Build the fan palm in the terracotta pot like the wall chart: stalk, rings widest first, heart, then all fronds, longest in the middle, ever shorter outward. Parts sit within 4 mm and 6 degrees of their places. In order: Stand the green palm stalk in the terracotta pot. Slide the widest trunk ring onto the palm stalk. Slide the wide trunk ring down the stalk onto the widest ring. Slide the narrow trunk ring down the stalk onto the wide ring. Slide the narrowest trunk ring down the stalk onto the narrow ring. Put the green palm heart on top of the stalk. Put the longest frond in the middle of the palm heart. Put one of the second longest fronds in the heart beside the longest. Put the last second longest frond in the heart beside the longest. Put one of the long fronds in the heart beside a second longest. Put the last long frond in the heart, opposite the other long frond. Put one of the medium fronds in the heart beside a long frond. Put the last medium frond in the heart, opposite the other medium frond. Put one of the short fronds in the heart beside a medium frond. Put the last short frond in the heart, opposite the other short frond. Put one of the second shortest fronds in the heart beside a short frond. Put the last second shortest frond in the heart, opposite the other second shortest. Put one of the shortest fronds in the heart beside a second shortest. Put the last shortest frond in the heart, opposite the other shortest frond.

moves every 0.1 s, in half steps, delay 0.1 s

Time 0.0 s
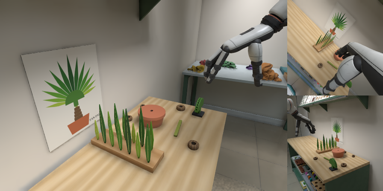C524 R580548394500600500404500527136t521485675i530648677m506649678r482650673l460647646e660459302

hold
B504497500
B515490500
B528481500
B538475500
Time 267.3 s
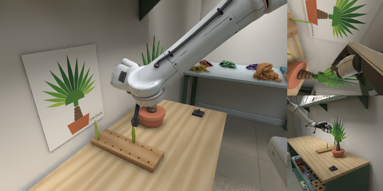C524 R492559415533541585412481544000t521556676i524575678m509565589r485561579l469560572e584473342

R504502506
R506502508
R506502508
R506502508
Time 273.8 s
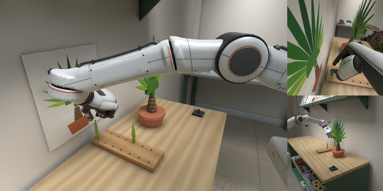C524 R448588404468589534566495575004t521548676i523586678m509562605r486557594l470556585e551517346

R504530502
R504544502
R504546502502500502500t500502500i500497500
R504540500t500504500i500495500
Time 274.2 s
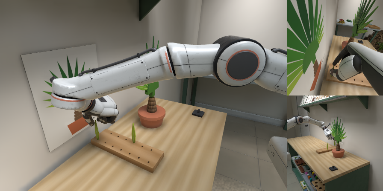C524 R448596404469589534566495575004t521548676i523585678m509562605r486557594l470556585e550519346

R502528500t500504500i500495500
R502510500t500504500i500495500
Rt500504500i501495500
Rt500504500i501494500
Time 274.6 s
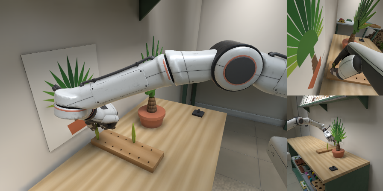C524 R448601404468588535566494575000t521553676i523579679m509562605r486557594l470556585e550521345

Rt500504500i501495500
Rt500502499i500496498
Rt501509497i502490496m500500497r500501497l500500497
Rt501515494i502485493m500499495r500500496
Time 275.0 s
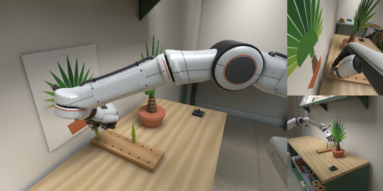C524 R448601404468588534566495575000t521554677i523576678m509562605r486557594l470556585e550521345

Rt502517494i503484494r500500496l501500496
Ri503484494m500500495r500500496l501501496
Rm500500495r500500496
Rr500501496l501501497
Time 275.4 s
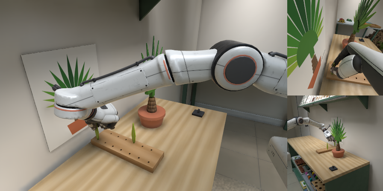C524 R448601404468588534566495575000t522556676i524575678m509561600r486557589l470556580e550521346

Rm500500496r500501496l500501497
Rm500500496r500501496l500501497
hold
R502496500m500501496r499501497l500501497
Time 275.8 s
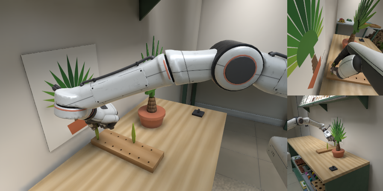C524 R448601404468588534566495575000t522556676i524575678m509561594r486558584l470558576e550521346

R502478500
R504456504498500500500
R509442517490492497500m500502498r500502498l500501498
R516438533482482495500
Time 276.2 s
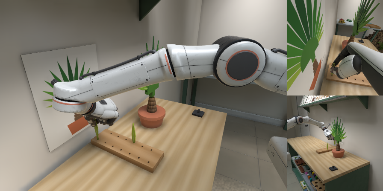C524 R448595404468589533565495576000t522556676i524575678m509562590r486558581l469559573e550519346

R525434547476476496500
R531432552472474498500
R536432562472474500500
R538434568474472502500
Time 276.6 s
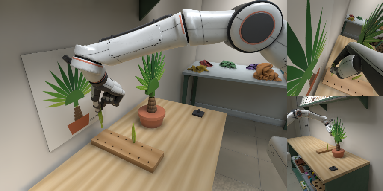C524 R453582413467594510551508586000t522556676i524575678m509564589r486560579l469560572e559502353

R540438570476474503500
R540446568476476505500
R538454570478478507500
R537460572481480509500
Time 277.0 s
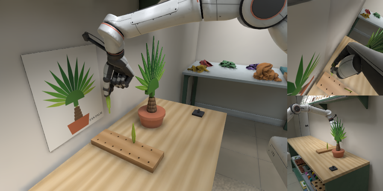C524 R461570427465593486533526591000t522556676i524575678m509564589r486560579l469560572e570490363

R536466570481482509500
R536470570481484511500
R536476568483484513500
R536480568483484513500
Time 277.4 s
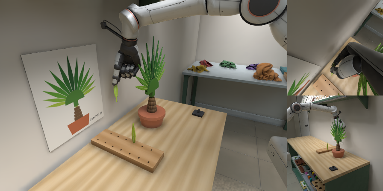C524 R468563441462587468518541590000t522556676i524575678m509564589r486560579l469560572e577488373

R536484570483486515500
R536490570483486517500
R540494570483486521500
R544498569483484523500
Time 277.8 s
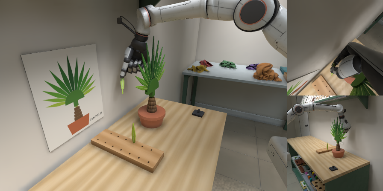C524 R475559455458577453502553585000t522556676i524575678m509564589r486560579l469560572e582493385

R548502567484484527500
R550508565482486529500
R556512559482488531500
R560518554484488533500
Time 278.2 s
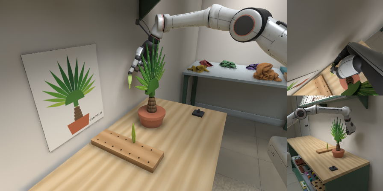C524 R483559468452564440484561577000t522556676i524575678m509564589r486560579l469560572e588502399

R561520548486488535500
R563524544486490535500
R563524538486492535500
R564526532486492537500
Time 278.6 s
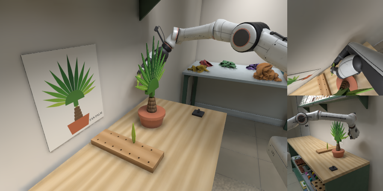C524 R497563480444541428459562567000t522556676i524575678m509564589r486560579l469560572e596512410

R564526526488494539500
R561526520488496539500
R561524516488496539500
R563524512490498537500
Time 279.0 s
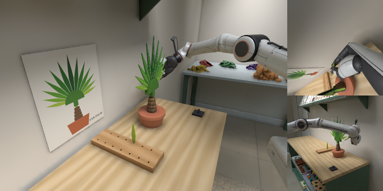C524 R510567486440519423439552560000t522556676i524575678m509564589r486560579l469560572e605523418

R561520508490498539500t503516495r499501500
R558516502490498539500
R556518500490500539500
R554510499492500539500
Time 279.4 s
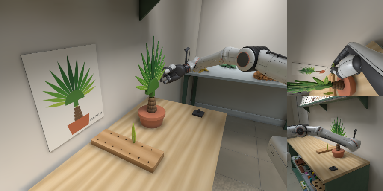C524 R523570489438496421426537556000t522556676i524575678m509564589r485561579l469560572e612534423

R550508495492500537500
R542506491492502535500
R523506485494500524500
R502506476497498512500
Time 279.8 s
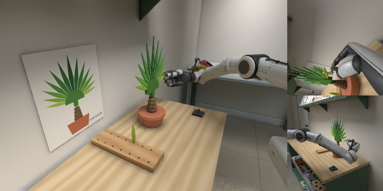C524 R533571489440477423420519557000t522556676i524575678m509564589r485561579l469560572e617543425

R490504473498498506500
R491502477
R495500484
hold
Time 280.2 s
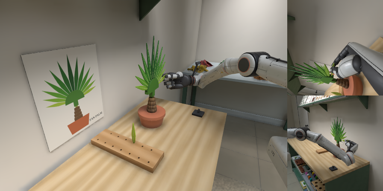C524 R531571485441473423419516556000t522556676i524575678m509564589r485561579l469560572e616540425

hold
hold
hold
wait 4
R500498494
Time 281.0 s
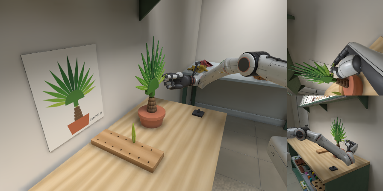C524 R531572484442473423419517556000t522556676i524575678m509564589r485561579l469560572e616540425

hold
hold
R502496498
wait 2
R498494494
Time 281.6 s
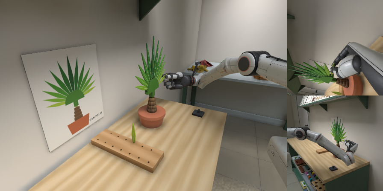C524 R531572484442473423419517556000t522556676i524575678m509564589r485561579l469560572e616539424

R496492492
R495492490
R498498492
R498498492
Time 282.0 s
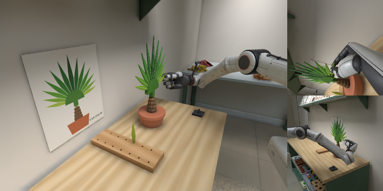C524 R530571483442473423419517556000t522556676i524575678m509564589r485561579l469560572e615537424

R498498492
R498498492
R498498492
R497500490
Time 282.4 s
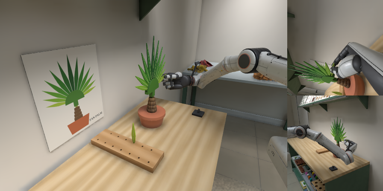C524 R530571482442473423419517556000t522556676i524575678m509564589r485561579l469560572e615536424

R495500488
R495500488
R495498488
R495500488
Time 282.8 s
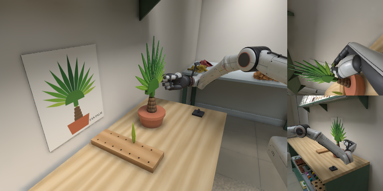C524 R528571480442473423419517556000t522556676i524575678m509564589r485561579l469560572e614534424

R495500490
R495500490
R495500488
R497498488
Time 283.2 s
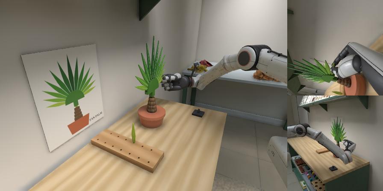C524 R527572479442473423419517556000t522556676i524575678m509564589r485561579l469560572e613533423

hold
hold
R500498498
hold
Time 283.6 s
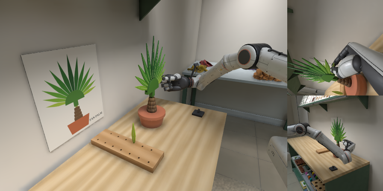C524 R527572477442473423419517556000t522556676i524575678m509564589r485561579l469560572e613532423

Rt502509497i501491497
Rt500501500i500499500
Rt500499500i500501500
Rt500498500i500501500
